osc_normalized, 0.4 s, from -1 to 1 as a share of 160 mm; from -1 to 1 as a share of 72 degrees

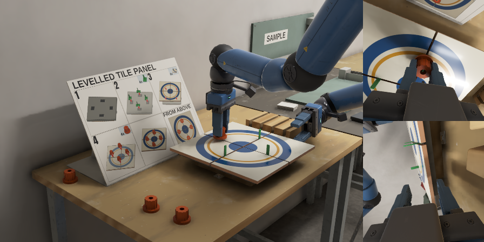R 402 -103 70, -1 98 -18, 0 -18 -98, 52. L 564 68 87, 0 0 -100, 18 -98 0, 28. Base. Camera -206 1079 579, 64 -69 -34, -74 -68 0

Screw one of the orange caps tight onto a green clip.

[0.000, 0.000, 0.000, 0.000, 0.000, 0.000, -0.12, -0.001, 0.002, -0.002, -0.001, 0.002, -0.707, 1.00, 0.000, 0.000, 0.000]
